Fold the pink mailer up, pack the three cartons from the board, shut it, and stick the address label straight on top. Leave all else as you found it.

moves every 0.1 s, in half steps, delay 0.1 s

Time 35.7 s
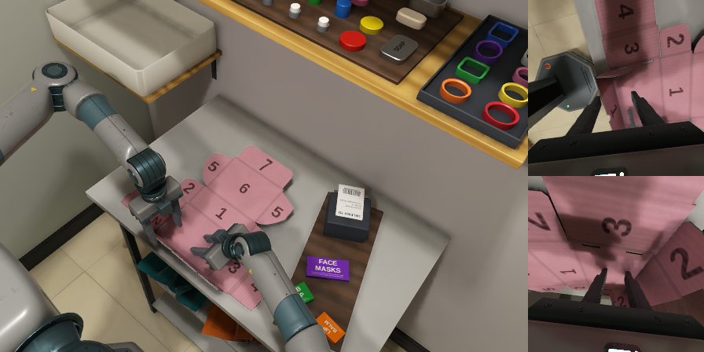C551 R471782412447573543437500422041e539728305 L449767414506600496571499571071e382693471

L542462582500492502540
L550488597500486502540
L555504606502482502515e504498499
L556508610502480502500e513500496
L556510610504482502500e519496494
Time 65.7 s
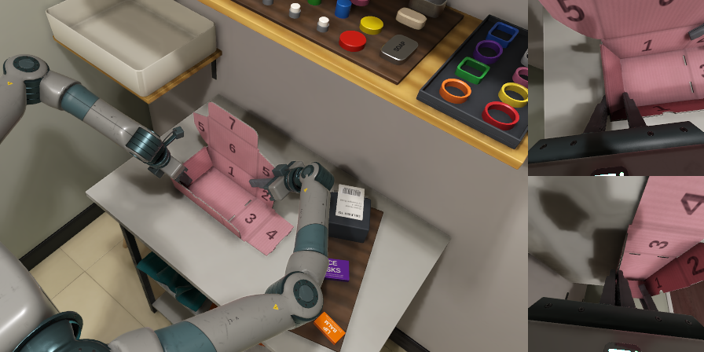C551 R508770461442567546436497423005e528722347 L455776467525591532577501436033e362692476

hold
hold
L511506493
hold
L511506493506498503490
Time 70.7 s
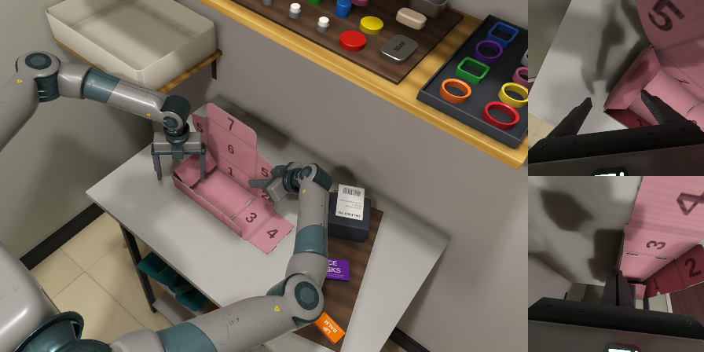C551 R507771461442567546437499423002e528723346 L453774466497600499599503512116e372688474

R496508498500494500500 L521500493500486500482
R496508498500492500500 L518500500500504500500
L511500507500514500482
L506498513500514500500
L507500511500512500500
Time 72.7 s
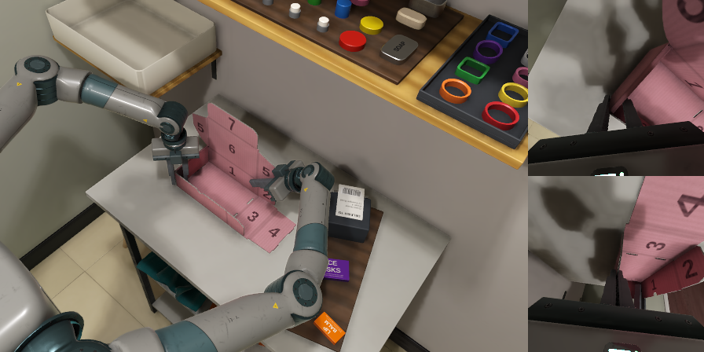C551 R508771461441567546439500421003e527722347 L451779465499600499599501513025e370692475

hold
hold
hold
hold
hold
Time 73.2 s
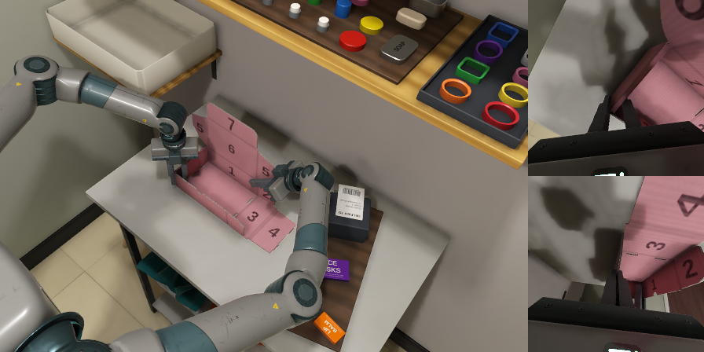C551 R508771461441567546439500421003e527722347 L451779465499600499599501511024e369692475

hold
hold
hold
hold
hold
L491506505499494520500
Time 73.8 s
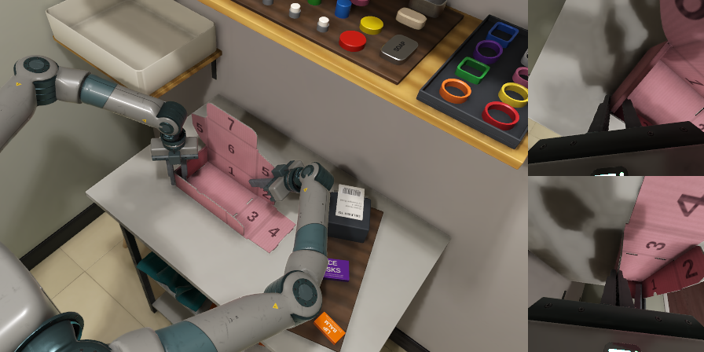C551 R507771461441567546439500421003e527722348 L451779465499600499599501511024e369692475

L487508504497494536500
L486510502493494552500
L482512502494492566500
R491508491498492500500 L480510501495494572500
L482508502497494570500
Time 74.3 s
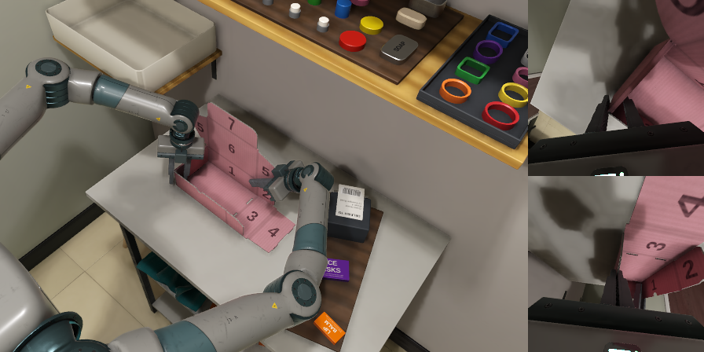C551 R507771461441567546438500421003e527722348 L450779465482598494598518510031e377692473

L484508502499494556500
hold
hold
hold
L492510501
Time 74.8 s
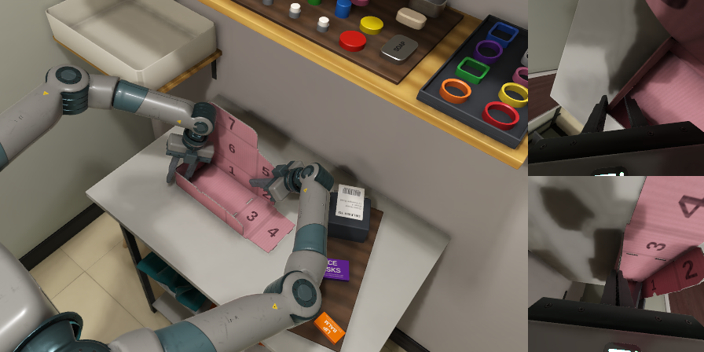C551 R508771461441566546438500421003e527723347 L449779465466594492593535509038e390692468

hold
hold
R495508495496500499500 L492506501500500516500
R496508499496506499500 L490504501497508508510
R498508500498508500500 L493502507502518500507
R498508500 L496502514510526497500
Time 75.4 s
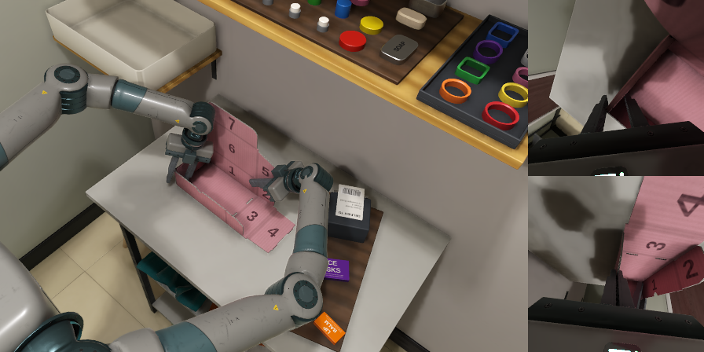C551 R508771461442567547436500423002e527723347 L448779465467594492594533506049e389693469

L506500519515532492500
L507500523516534486500
L509500525516534482500
L511500526517534480500
L513502526515536480500
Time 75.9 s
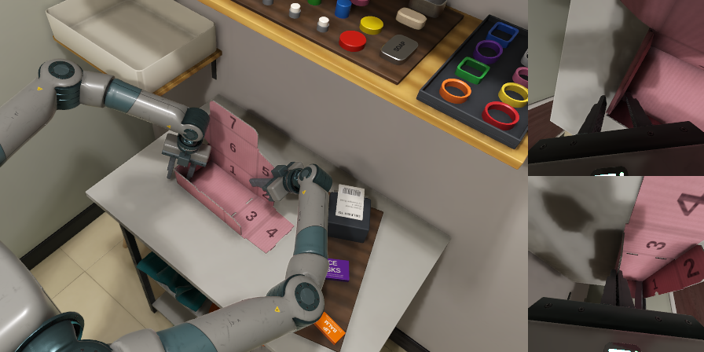C551 R508771462443567549434499425002e528723345 L450780469476597509596525486045e385690470

L515502526515536480496
L517502524515536480500e468490510
L517502524517536480495
L519502525517536478500
L519500525515536478494
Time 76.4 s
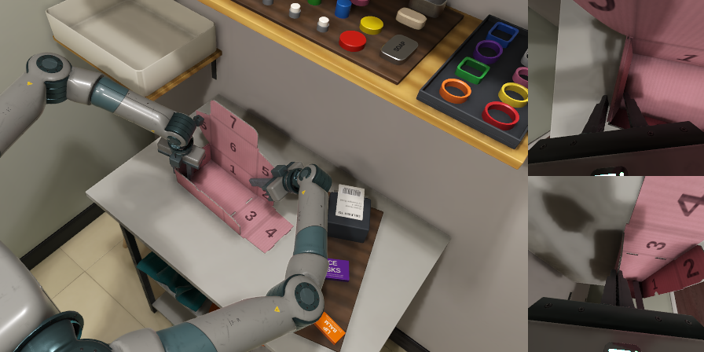C551 R508771462444567549434499425003e528723345 L454781475495597523592514462037e378688473

L521500523515536478500
L519498523515534480494
L520498521517534480495
L520498521517532480496
L517498510512524485500
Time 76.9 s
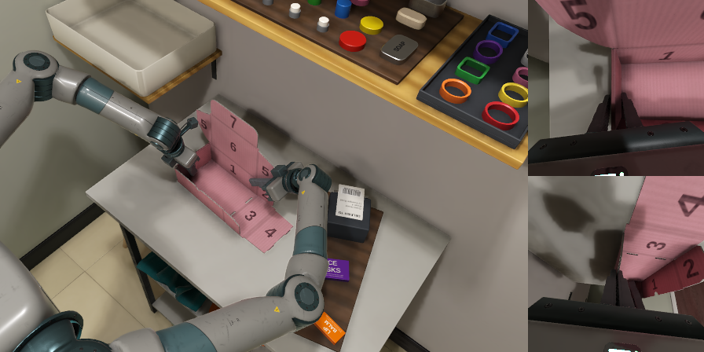C551 R508771462444566549434499425003e528723345 L458781479517593532580506440025e369688475

L512498504
L506498497
hold
hold
L500500498500500500479
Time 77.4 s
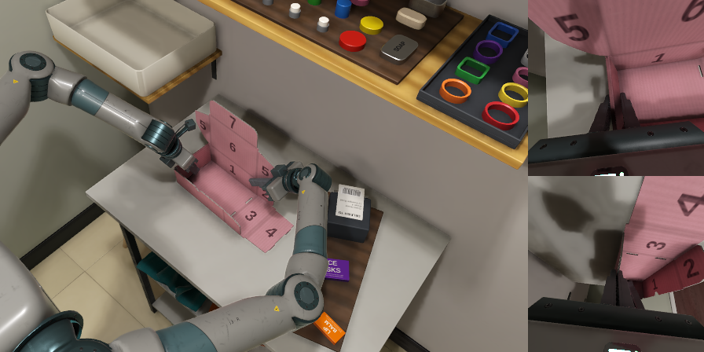C551 R507771462443567549434499425002e528723346 L460781480524591534575504434021e366689476

hold
hold
hold
hold
hold
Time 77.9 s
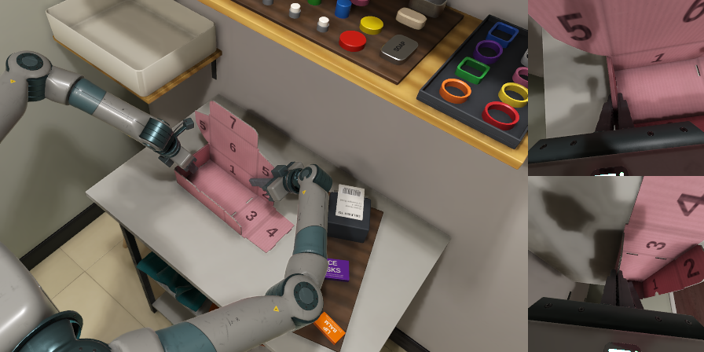C551 R508771462443566549434499425002e528723346 L460780480527591532575502433008e364690476

hold
R496504498498498498540
R502498496498498498540
R523472481498498500540
R550440460500498500522 L498500500
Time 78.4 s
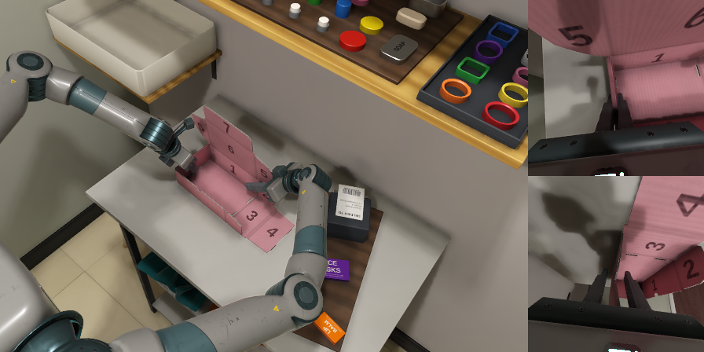C551 R508771462443567548435499424042e528723346 L460780480527591532575501433008e364690476

R566420444
R571416437
R570414439
R570420441498500498460 L497502496
R563448450494502485460 L486502470504496502500
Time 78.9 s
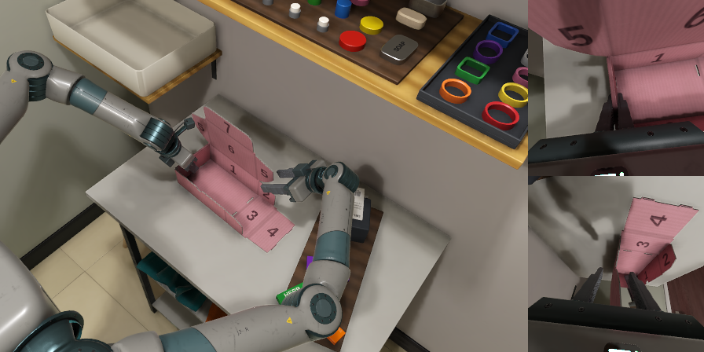C551 R522755450443567548435499424061e535715337 L460780480526591532575502434008e365689476

R556484459490502470460 L475502440504494502500
R545516465487502460486 L466502417504494502500
R536532468486504456500 L465502413503496504500
R519544476486504456500 L474504436
R504552482486504456500 L486506466
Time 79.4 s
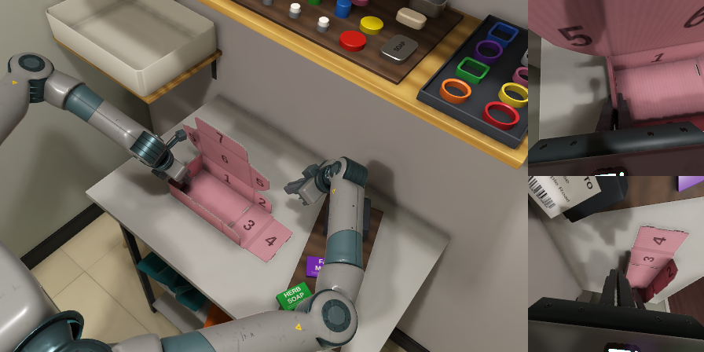C551 R533754442462582543434509425005e540707331 L456780467525591534578502438008e365691476

R493556489486504456500 L493506489
R487554492485504458500
R489538494490502470500 L496504498
hold
hold
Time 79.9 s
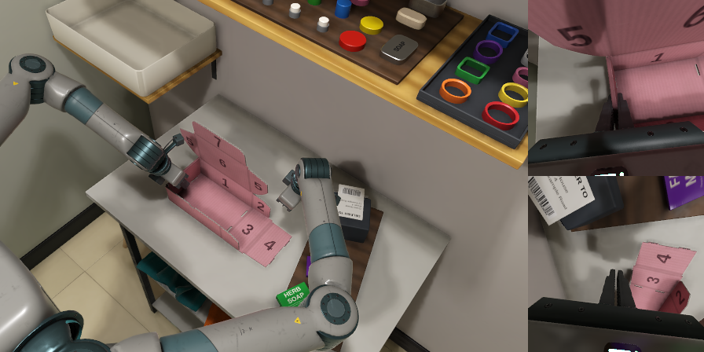C551 R532765440488593535437520425005e540704331 L455781464525591533578501438008e365692476

hold
hold
hold
hold
hold
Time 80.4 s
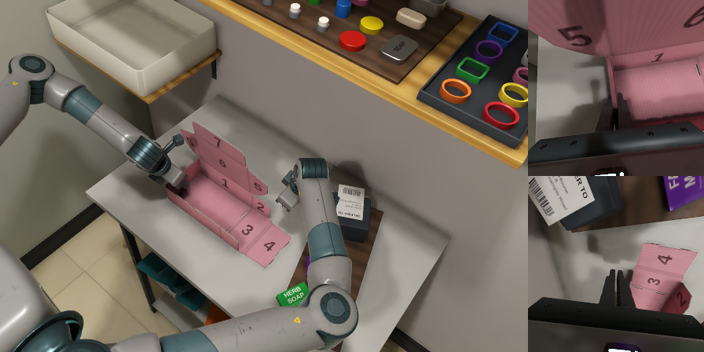C551 R532765440488593535437520425005e540704331 L455781464525591533578501438008e365692476

R498498498 L496504499
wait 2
R485522510502502496500
R471544520507502493500
R460564531509502489500e487530521
R458562527512502487500e488534513 Le516496498
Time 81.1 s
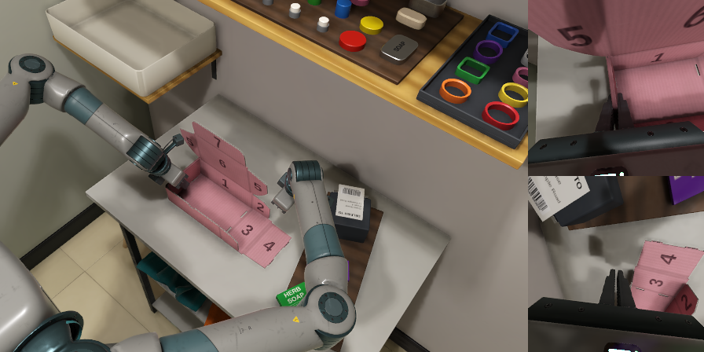C551 R529770442491593537437523426005e540706332 L455781464525591533578501437008e365692476

R459542491518504482500
R456518450527506477500
R439502426533506476500
R416494433533504478500
R396496462524504485500
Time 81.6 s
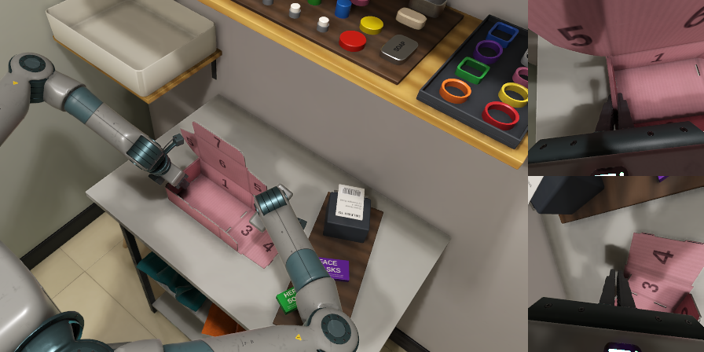C551 R519777437506585552439545434005e541713323 L455781464525591533578501437008e365691476

R392496496513502492500
R406498524
R426498543
R444500555496500503500
R459498565491498507500
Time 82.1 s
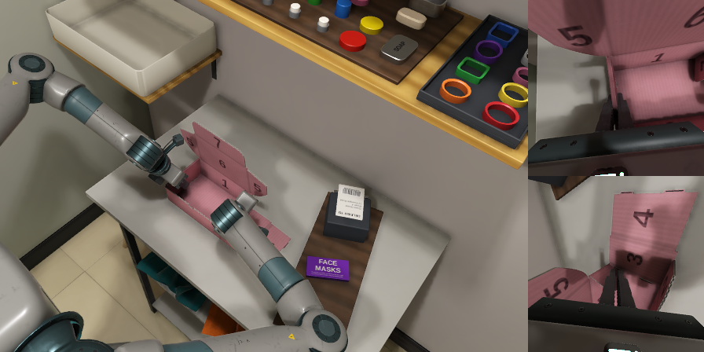C551 R500777438512580559441553439006e538721325 L455781464525591533578501437008e365691476

R477500566487496510500
R495500558484496512500
R503498537478496517500
R504498517471494522500
R503498506464494528500
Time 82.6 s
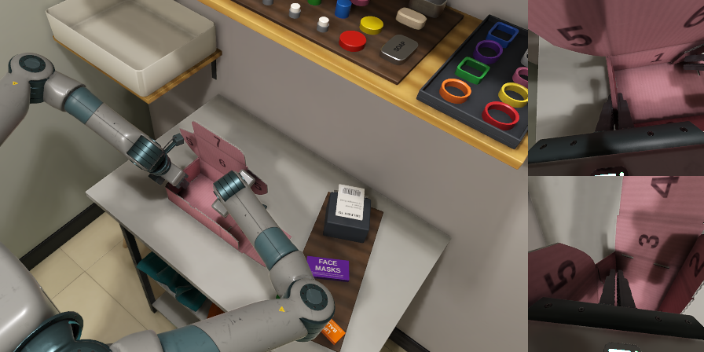C551 R496777450502588548439539432005e533718340 L455781465525591533579501438008e365691476

R502498502464494530500
R502500502464494530500
R498498498466494528500
R478492471475496519500
R453480440485498508500
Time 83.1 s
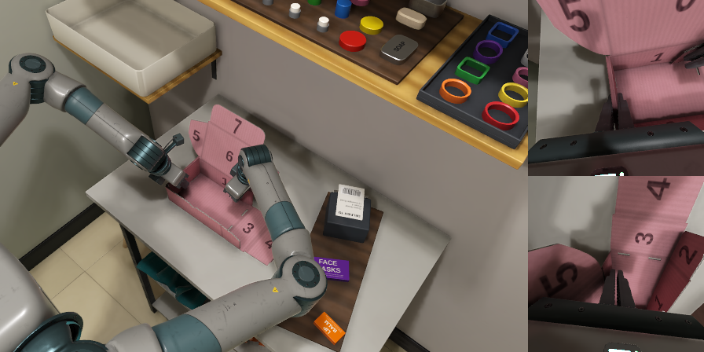C551 R496776450481595523437506422005e529712351 L455781465524591534579501439008e366691476

R446452420492498499500
R456426418494498497540
R473418416496500498540
R484426407496500498540e537458448
R490454390496500498540
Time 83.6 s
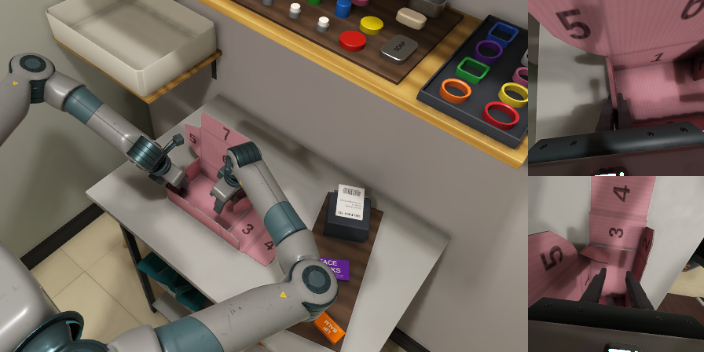C551 R487765434480596518438502422059e533707346 L455781465525591533578501438008e365691476

R493474380496500498530
R495492370494500497500
R495500370
R494516378494500499500
R494536392494500499500
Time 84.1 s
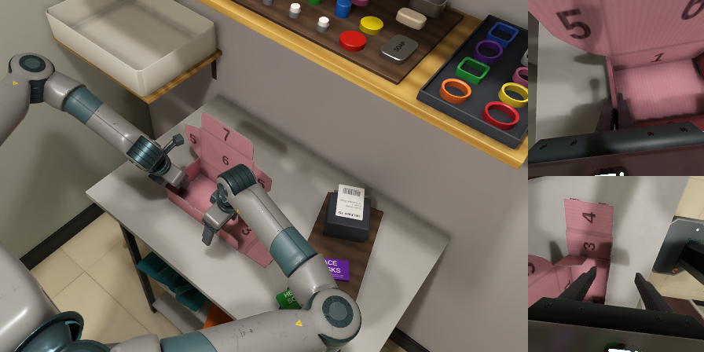C551 R485760409483597516438502422090e541704329 L455781464525591533578501438008e365691476

R495568427494500497500
R499592464
R504580497
R512548520
R516518550
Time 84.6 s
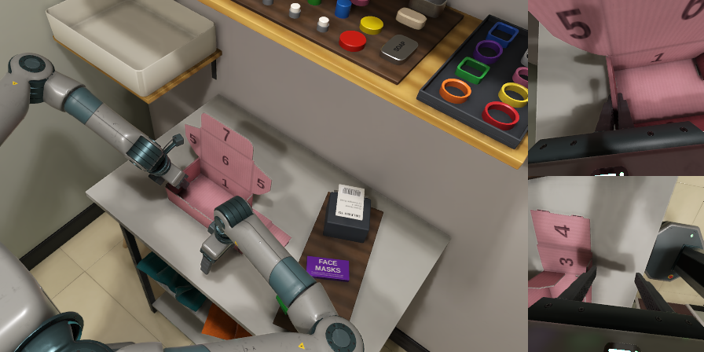C551 R485775399484598513438500422090e543711319 L455781464525591533578501438008e365691476

R516504581500498500485e484496564
R503498601
R484498607500500498465
R464498592
R453498571502500498469
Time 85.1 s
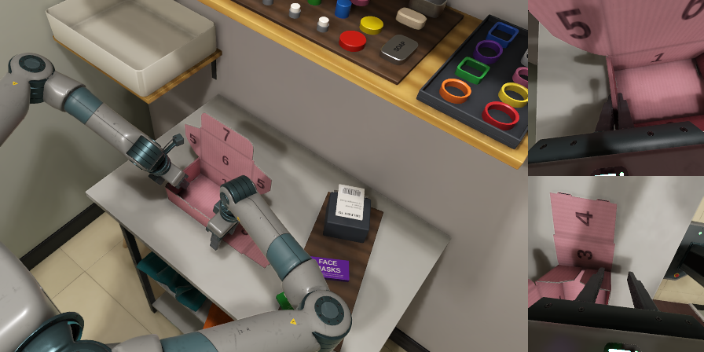C551 R486776416484598512438499422055e539711331 L455781464525591533578501437008e365691476

R453496548
R462498531502500500475
R476498517
R482498512
hold
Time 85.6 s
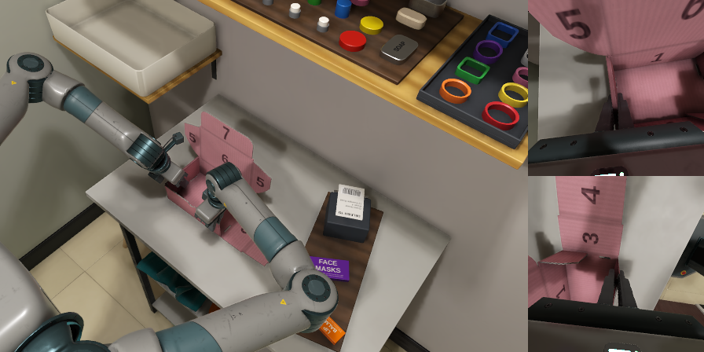C551 R480776424486598514437503422009e534712343 L454781465524591533578501438008e364691476

R485500508497498506532
hold
hold
hold
R494498497498496502531
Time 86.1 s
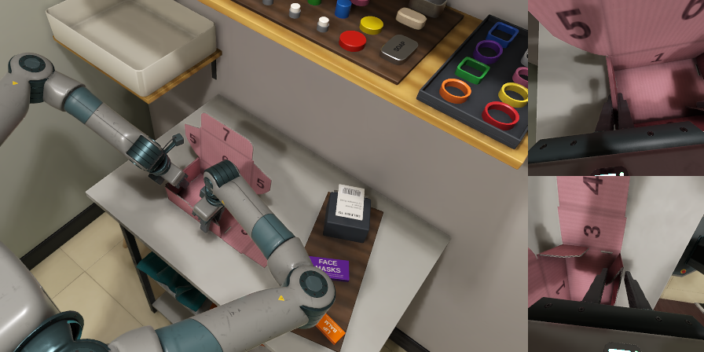C551 R478776426485598514438501422040e533712345 L455781465525591533578501437008e365691476

R474494511500486500500
R454490526502476496500
R458492527504478497500
R474494515
hold
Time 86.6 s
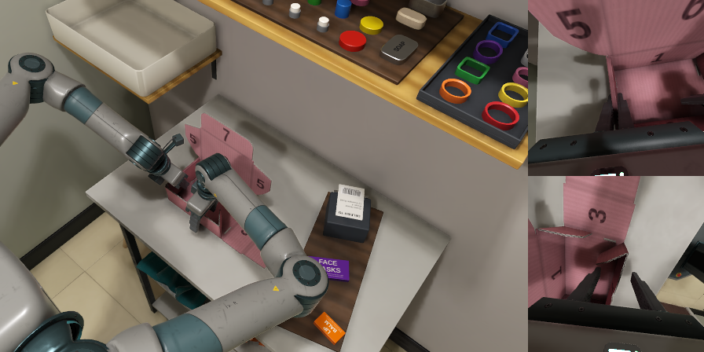C551 R472775430484598513447502415071e530712350 L455781464525591533578501437008e365691476

hold
hold
hold
hold
R502500498
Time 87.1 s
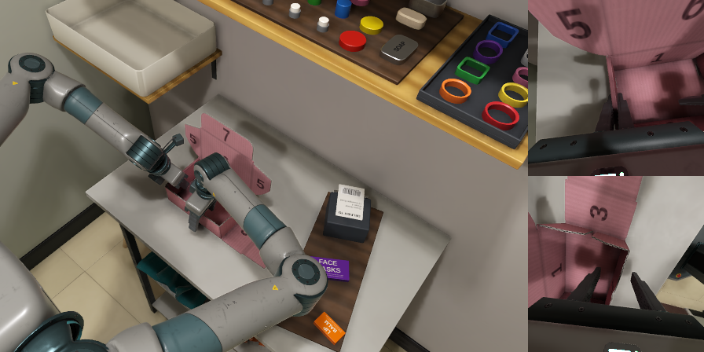C551 R471775430484598513448503415071e529712351 L455781464525591533578501437008e365691476

hold
hold
hold
R502476498502484496508
R504456501505470493500
R504438501507458491500
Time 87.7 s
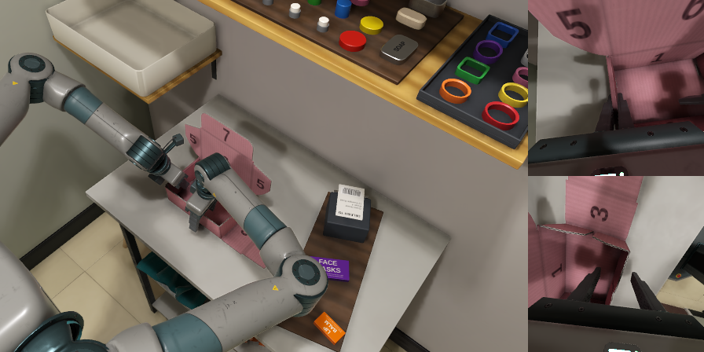C551 R472775430484598513449503414079e529711351 L455781464525591533578501437008e365691476

R504436502507456489500
R507440509507454489500
R512446520507454489500
R518458533506456489500
R523470541506456489540
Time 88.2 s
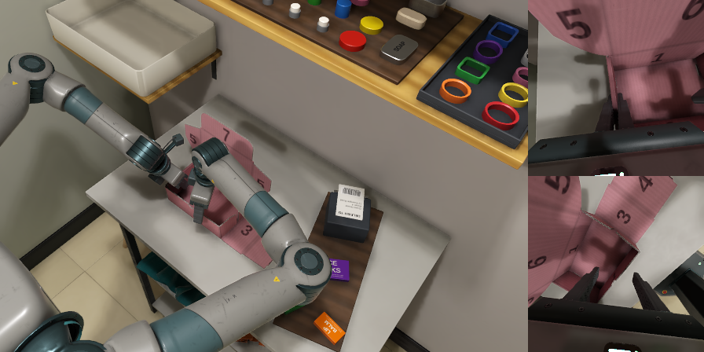C551 R473762432488598514480511403079e530702353 L455781464525591533578501437008e365691476

R518484545505456491540
R511496540505458493540
R503500537505458493500
R500502534503458492500
R500502534503458492500
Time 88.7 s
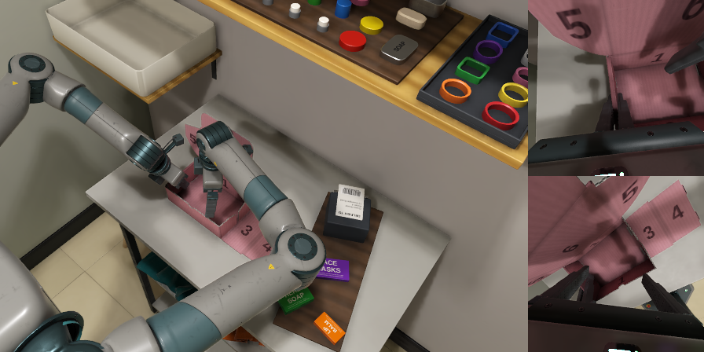C551 R476759441490599514513515402125e527698359 L455781464525591533578501437008e365691476

R498504534503460492500
R496506534503460492500
R492506533503460492500
R490506531503458492500
R488506531503458492500
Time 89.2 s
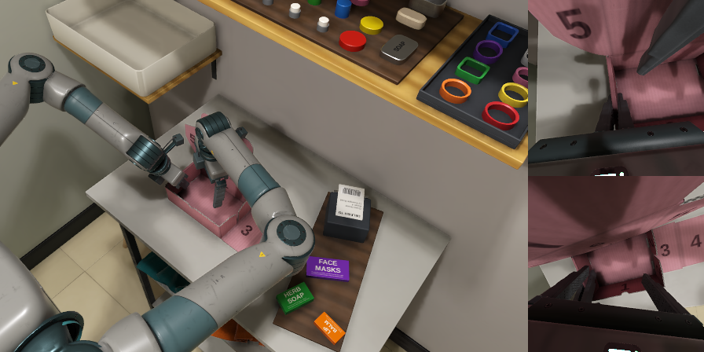C551 R476760449491599512544515411125e521697365 L455781464525591533578501437008e365691476

R488508531503458492500
R488508531503460492500
R488508531503460492500
R488508529503462492500
R491512519503472494500
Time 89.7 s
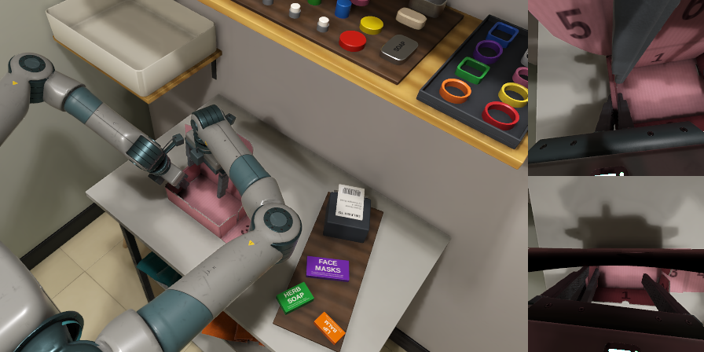C551 R473762456493599511570513429125e515696372 L455781464525591533578501437008e365691476

R495516509
R500516500
R500518498
R500528498 L498512498
R500540498 L498520498
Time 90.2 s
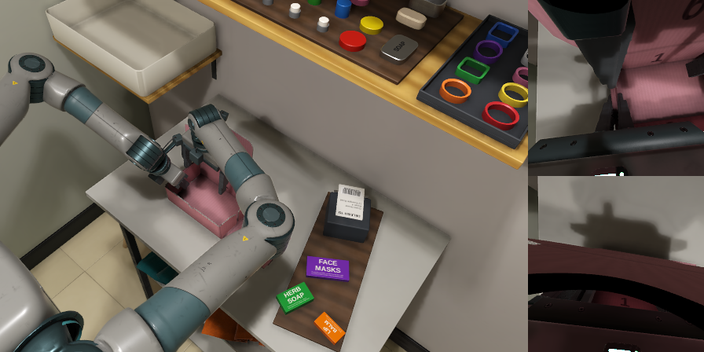C551 R472765459494599511578512439125e513698374 L455781464525591533578501437008e365691476

R501548496 L498522498
R501558496
R501558496
hold
hold
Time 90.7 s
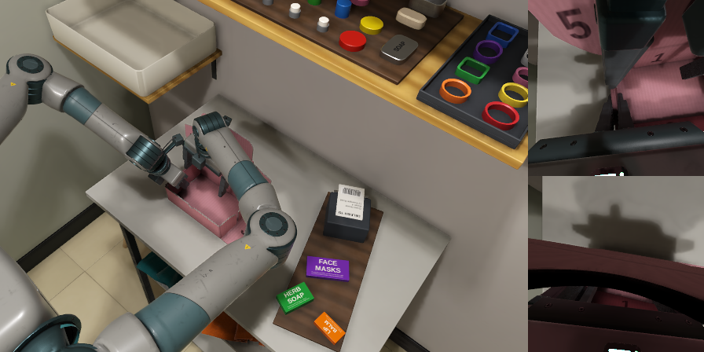C551 R472768459489598516577519440125e515701372 L455781464526591533578501437008e365691476

hold
R503550494
L498522498505500505505
hold
hold
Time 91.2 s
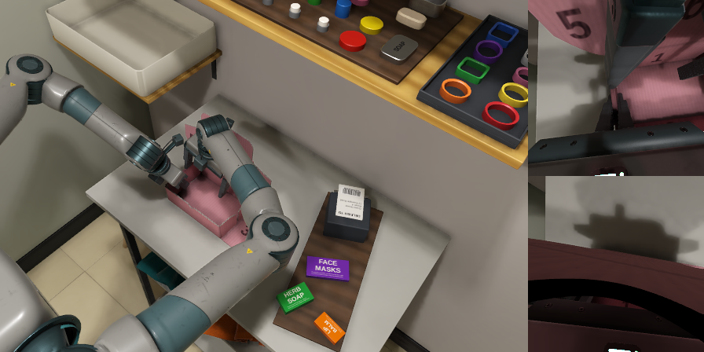C551 R472768459486597518577522440125e516703370 L455781464526591533578501437008e365692476

hold
hold
L498520498503500504505
hold
L498518498503500504505
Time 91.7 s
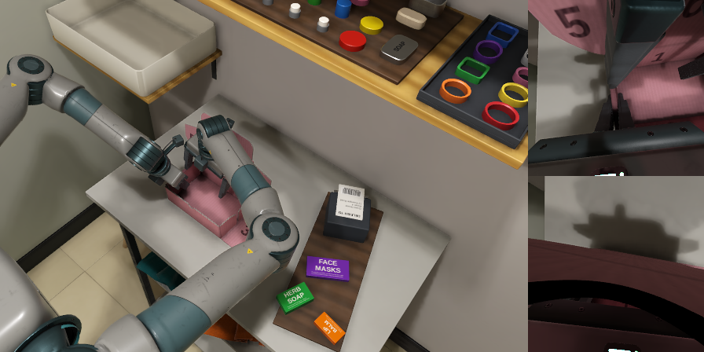C551 R472769459486597517577522440125e516703370 L455781464525591534578502437009e365692476

hold
hold
hold
L498516498
hold
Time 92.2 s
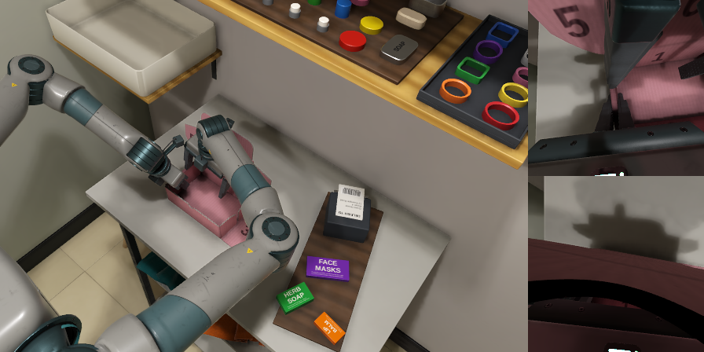C551 R472769459486598517577521440125e515703370 L455781464525591534578502437009e365692476

hold
hold
hold
hold
hold
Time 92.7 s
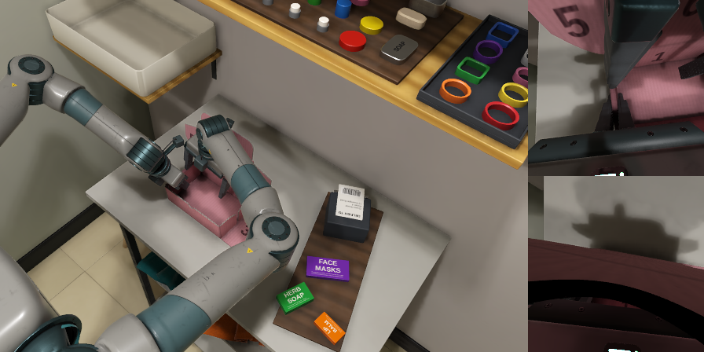C551 R472769459486598517577521440124e515703371 L455782464525591534578502437009e365692476

hold
hold
hold
hold
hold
